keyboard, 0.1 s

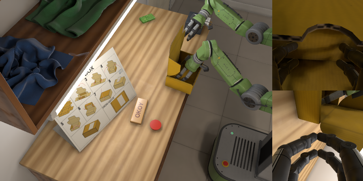R 293 1024 1137, -62 44 -64, -17 -88 -44, 0, tips 19 -7 146, 18 6 147, -18 6 146, -18 -7 147. L 260 1114 942, -39 91 17, -37 1 -93, 74, tips 18 46 147, 18 -44 146, -18 -46 146, -18 46 147. Base. Camera 1999, 0 81 59, 100 0 0

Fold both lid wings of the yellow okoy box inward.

R> a13 w4 e2 L> z8
